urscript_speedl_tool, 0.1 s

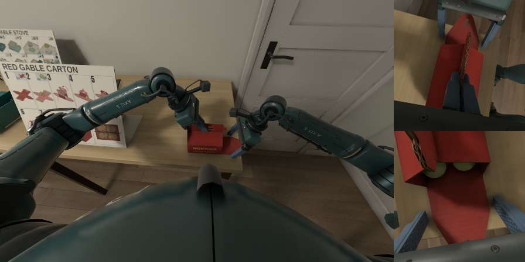R 144 445 303, -38 92 2, 6 0 100, 102. L 27 354 309, 55 83 -2, -6 1 -100, 2. Base. Head 5 50. Camera 460, 0 77 64, 100 0 0

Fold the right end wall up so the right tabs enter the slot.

speedl(in_tool([-0.004, -0.001, 0.004, 0.03, 0.01, 0.00]), a=5) # right
rq_move(26) # right
speedl(in_tool([0.000, 0.000, 0.000, 0.00, 0.00, 0.00]), a=5) # left
rq_move(246) # left
set_base([0.000, 0.000, 0.00])
set_head([0.00, 0.00])
